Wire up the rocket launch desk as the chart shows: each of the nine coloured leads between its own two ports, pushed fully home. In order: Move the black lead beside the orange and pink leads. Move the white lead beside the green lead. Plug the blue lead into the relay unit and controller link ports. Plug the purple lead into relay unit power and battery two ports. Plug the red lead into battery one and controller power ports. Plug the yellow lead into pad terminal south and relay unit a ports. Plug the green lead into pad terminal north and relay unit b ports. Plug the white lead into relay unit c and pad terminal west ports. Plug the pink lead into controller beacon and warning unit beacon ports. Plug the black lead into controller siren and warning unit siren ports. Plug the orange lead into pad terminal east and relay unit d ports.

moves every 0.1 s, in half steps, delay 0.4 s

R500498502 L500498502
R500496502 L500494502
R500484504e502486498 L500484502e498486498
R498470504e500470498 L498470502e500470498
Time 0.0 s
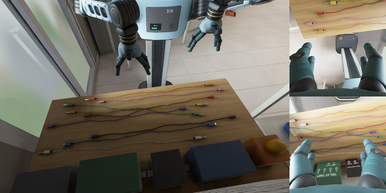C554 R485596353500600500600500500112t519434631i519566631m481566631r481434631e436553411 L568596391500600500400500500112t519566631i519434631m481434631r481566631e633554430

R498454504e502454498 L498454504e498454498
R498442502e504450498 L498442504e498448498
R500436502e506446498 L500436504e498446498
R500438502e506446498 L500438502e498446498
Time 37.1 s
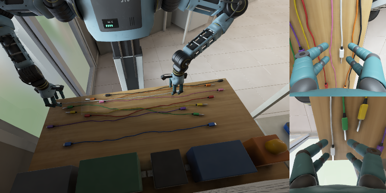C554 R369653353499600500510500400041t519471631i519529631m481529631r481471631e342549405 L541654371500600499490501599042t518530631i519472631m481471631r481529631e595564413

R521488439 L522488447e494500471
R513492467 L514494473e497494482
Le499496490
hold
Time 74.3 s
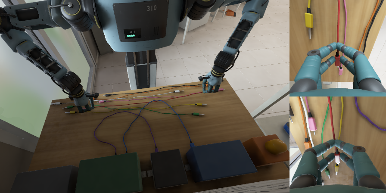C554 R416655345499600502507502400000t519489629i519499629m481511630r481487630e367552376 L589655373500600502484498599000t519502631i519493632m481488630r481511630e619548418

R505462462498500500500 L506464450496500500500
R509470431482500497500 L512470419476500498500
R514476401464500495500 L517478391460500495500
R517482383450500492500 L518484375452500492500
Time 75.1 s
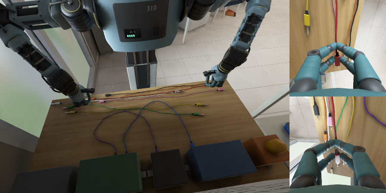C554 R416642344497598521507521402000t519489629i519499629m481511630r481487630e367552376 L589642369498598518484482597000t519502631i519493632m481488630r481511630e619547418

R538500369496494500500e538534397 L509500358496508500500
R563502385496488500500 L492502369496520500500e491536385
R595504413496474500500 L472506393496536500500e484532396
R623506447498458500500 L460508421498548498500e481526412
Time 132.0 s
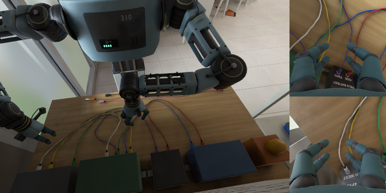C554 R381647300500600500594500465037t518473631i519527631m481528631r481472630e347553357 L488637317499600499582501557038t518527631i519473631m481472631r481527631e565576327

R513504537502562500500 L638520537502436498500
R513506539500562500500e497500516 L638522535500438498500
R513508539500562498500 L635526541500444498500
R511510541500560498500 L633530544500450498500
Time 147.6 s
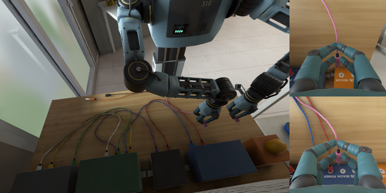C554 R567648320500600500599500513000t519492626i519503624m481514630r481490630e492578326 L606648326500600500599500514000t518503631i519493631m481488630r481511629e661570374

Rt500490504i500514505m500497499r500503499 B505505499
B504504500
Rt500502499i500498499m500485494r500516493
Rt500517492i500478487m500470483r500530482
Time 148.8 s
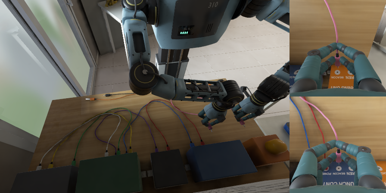C554 R571648317500600500599500513000t519492626i519502623m481514630r481490630e496578322 L611648323500600500599500514000t518503631i519493631m481488630r481511629e666570371

Rt499506497i500492496m500480491r500520490
Rt499520489i500473483m500466479r500533478
Rt500524486i500467477m500462473r500538472
R498500500t500516491i500478484m500462474 L498500500
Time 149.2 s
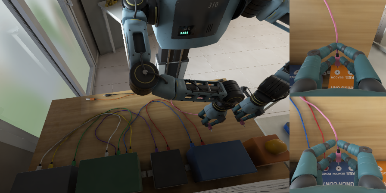C554 R571648317500600500599500513006t519486629i519508627m481515631r481489631e496578322 L611648322500600500599500514000t518503631i519493631m481488630r481511629e666570371

R501512482t500509496i500486492m500468481r500531480 L501512482
R507526462t500503500i500495498m500476488r500524487 L505528462
R508538450t500497502i500503502m500485494r500515493 L506540450498500500500
R506542454t500491504i500512505m500495498r500506498 L506542454
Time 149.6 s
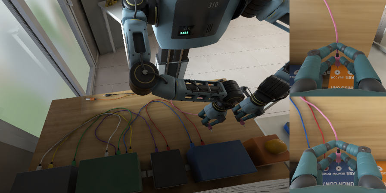C554 R571648317500600500599500513000t518492626i519502623m481514630r481490630e496578322 L611648322500600500599500514000t518503631i519493631m481488630r481511629e666570371

R502530470t500490503i500513505m500497498r500504498 L502528470
Rt500496501i500506502m500491496r500509496 L499512488
Rt500512495i500485493m500475488r500524487
Rt500523488i500469480m500463476r500536475
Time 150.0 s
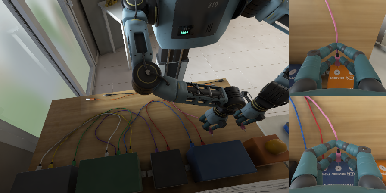C554 R573652312500600500599500513000t518491627i519503624m481514631r481490630e499579323 L612652317500600501599500514000t518503631i519493631m481488630r481511629e663572368

Rt500522488i500470480m500462474r500537473
R498500500t500512493i500482488m500465478r500534476
Rt500506497i500491494m500473485r500527484
Rt500499501i500499500m500481492r500518491
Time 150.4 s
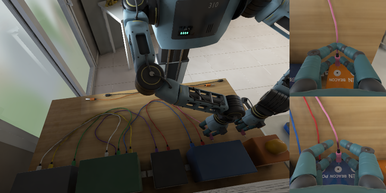C554 R573656308500600500599500513008t518486629i519510627m481515630r481490630e501581324 L612656313500600500599500514000t518503631i519493631m481488630r481511629e661574366

Rt500493503i500508504m500490497r500509496
Rt500490504i500514506m500496499r500503499
Rt500494502i500509503m500492497r500507497
Rt500508496i500490494m500477488r500522488
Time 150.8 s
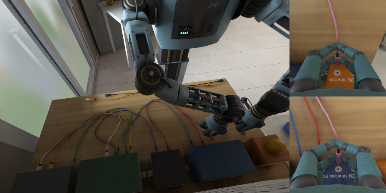C554 R573656307500600500599500513000t518492626i519502624m481514630r481490630e501581324 L612656313500600500599500514000t518503631i519493631m481488630r481511629e661574366

Rt500521489i500472482m500464477r500535476
Rt500522488i500470480m500462474r500537473
Rt500514492i500480486
Rt500508496i500489493m500470482r500530481
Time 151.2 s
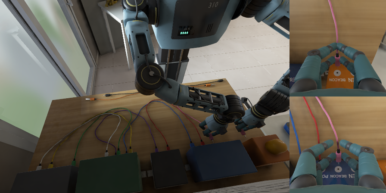C554 R573656307500600500599500513012t518483630i519512628m481515631r481489631e501581324 L612656313500600500599500514000t518503631i519493631m481488630r481511629e661574366

Rt500502499i500497498m500478489r500522488
Rt500496502i500506503m500487495r500513494
Rt500490504i500515506m500497499r500503499
Rm500496499
Rt500499501i500502501m500488495r500512495
Rt500514494i500481490m500472486r500527485
Rt500524487i500466478m500461474r500538472
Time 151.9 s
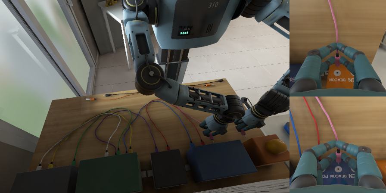C554 R573656307500600500599500513000t518490626i519503624m481514630r481490630e501581324 L612656313500600500599500514000t518503631i519493631m481488630r481511629e661574366

Rt500520489i500472481
Rt500512493i500482488m500465477r500535475
Rt500506497i500491495m500472484r500528483
Rt500500501i500499500m500480491r500519490
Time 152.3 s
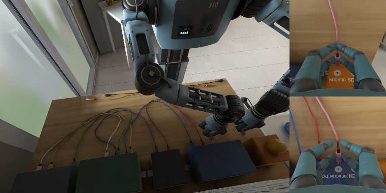C554 R573656307500600500599500513006t518487628i519509627m481515631r481490631e501581324 L612656313500600500599500514000t518503631i519493631m481488630r481511629e661574366

Rt500494503i500508504m500490496r500510496
Rt500490504i500514506m500497499r500503499
hold
Rt500505498i500494497m500481492r500518491
Rt500519491i500475485m500467481r500532480
Rt500524487i500467478m500461474r500538472
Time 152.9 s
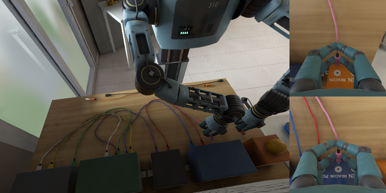C554 R573656307500600500599500513000t518488628i519505625m481515631r481489631e501581324 L612656313500600500599500514000t518503631i519493631m481488630r481511629e661574366

Rt500516491i500477484
Rt500509496i500488493m500470482r500530481
Rt500502499i500496498m500478489r500522488
Rt500496502i500505503m500487495r500513494
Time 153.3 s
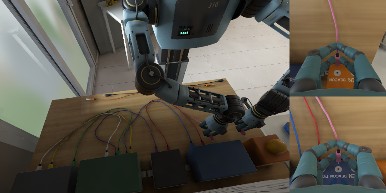C554 R573656307500600500599500513000t518492626i519502624m481514631r481490631e501581324 L612656313500600500599500514000t518503631i519493631m481488630r481511629e661574366

Rt500490504i500514506m500497499r500504499
hold
Rt500502499i500497498m500483492r500517492
Rt500517491i500477486m500468482r500531480
Rt500524487i500468478m500461474r500538472
Rt500517490i500476483m500462474
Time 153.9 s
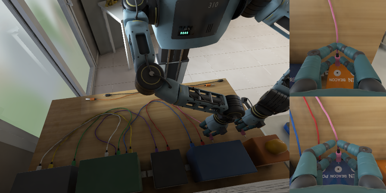C554 R573656307500600500599500513007t518486629i519509627m481515631r481489631e501581324 L612656313500600500599500514000t518503631i519493631m481488630r481511629e661574366

Rt500510495i500486491m500468480r500531479
Rt500504499i500495498m500476488r500524487
Rt500497502i500503502m500485494r500515493
Rt500491504i500512505m500495498r500505498
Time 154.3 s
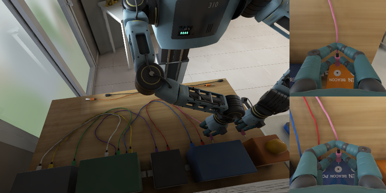C554 R573656307500600500599500513000t518491626i519502623m481514631r481490631e501581324 L612656313500600500599500514000t518503631i519494631m481488630r481511629e661574366

Rt500491503i500513505m500496498r500504498 L500498496500504500500
Rt500499500i500503501m500488495r500512494 L501498488500508500500
Rt500514494i500483491m500472486r500527485 L501496482500510500500
Rt500524487i500468478m500461474r500538472 L502496480
Rt500520489i500473481r500537473 L501498482
Rt500511494i500483489m500466478r500533477 L501498484
Rt500505498i500492496m500473486r500526485 L501500484
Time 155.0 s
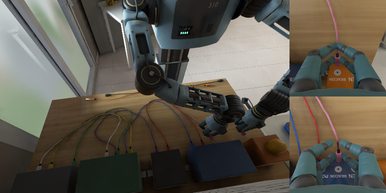C554 R573656307500600500599500513012t518484630i519512628m481515631r481489631e501581324 L613656312500600500599500512000t518503631i519494631m481488630r481511629e661574365

Rt500499501i500500501m500482492r500517492 L501500482
Rt500493503i500509504m500491497r500508497 L502500480
Rt500490504i500513505m500496499r500503499 L502500476r500466477
L502500476
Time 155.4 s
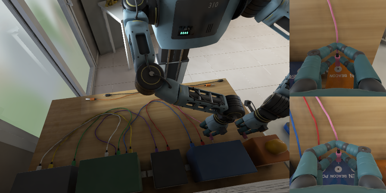C554 R573656307500600500599500513000t518492626i519502623m481514631r481490630e501581324 L613656308500600500600500509000t518503631i519494631m481488630r481511629e660574363

Rt500506497i500492496m500480491r500520490 L502498474
Rt501520489i500474484m500466479r500533478 L502500476
Rt501524486i500468478m500462473r500538472
Rt500516492i500478485m500462474 L501500488
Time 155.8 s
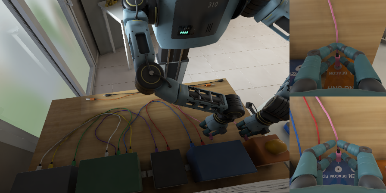C554 R573656308500600500599500513001t518488628i519506626m481515631r481489631e501581324 L614656306500600500600500509000t518503631i519494631m481488630r481511629e658575362

L498500498
L498500502
Rt500515492i500479487 L498500502
Rt500516491i500479486 L498500502
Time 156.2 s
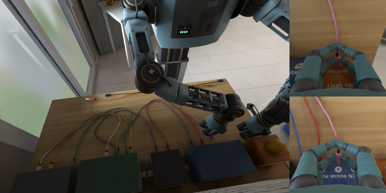C554 R573656308500600500599500513000t519492626i519502623m481514631r481490630e501581324 L614656305500600501600500509000t518503631i519493631m481488630r481511629e657575361

Ri500478486
Ri500478485
Rt500517491i500477485
Rm500462474
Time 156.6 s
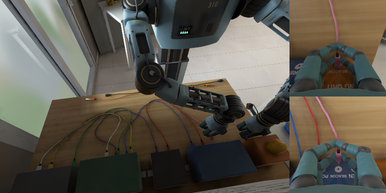C554 R573656307500600500599500513000t518492626i519502624m481514630r481490630e501581324 L614656305500600500600500509000t518503631i519493631m481488630r481511629e658575362

hold
Rr500538472
Rt500518490i500477484
hold
R498498496
R499496488498500500500
R499494482496502500500
R500496480
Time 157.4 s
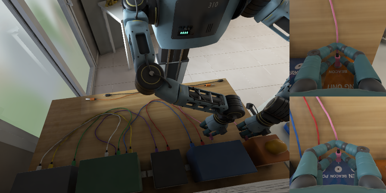C554 R573656307500600500599500513000t518492627i519501625m481514630r481490630e501581324 L614656305500600500600500509000t518503631i519494631m481488630r481511629e658575362

R499498482
R499498484
R501500484
R501502482
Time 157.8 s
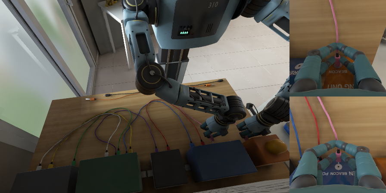C554 R573656306500600499599500513000t518492627i519501625m481514630r481490630e501580324 L614656305500600500600500509000t518503631i519494631m481488630r481511629e658575362

R502504480
R500502476
R500502476
R500500474
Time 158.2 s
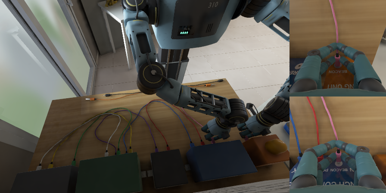C554 R574656302500600499599500512000t518492627i519501625m481514630r481490630e503580324 L614656305500600500600500509000t518503631i519494631m481488630r481511629e658575362

R502502476
hold
R499500488
R498500498
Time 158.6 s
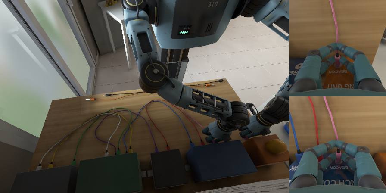C554 R574656299500600499599500512000t518492627i519501625m481514630r481490630e504580325 L614656305500600500600500509000t518503631i519494631m481488630r481511629e658575362

R496500502t500516492i500480486m500464477r500535475
R498500504t500510495i500488492m500472484r500528483
Rt500503499i500497498m500480491r500520490
R498500502t500497501i500506502m500489496r500511496
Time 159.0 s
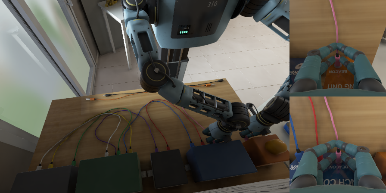C554 R574656299500600499599500513000t518492627i519501625m481513630r481490630e506580325 L614656305500600500600500509000t518503631i519494631m481488630r481511629e658575361

Rt500493503i500511504m500495499r500505499
hold
Rt501500500i500501501m500488496r500513495
Rt500513493i500482490m500473486r500527484
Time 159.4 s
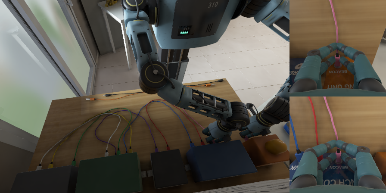C554 R574656299500600498599500512000t518491628i519503625m481514631r481490631e504580325 L614656305500600500600500509000t518503631i519494631m481488630r481511629e658575362

Rt500523487i500468478m500461474r500539472
Rt500520489m500461473r500539471
Rt500512494i500482488m500466479r500534478
Rt500506498i500491495m500474486r500526485
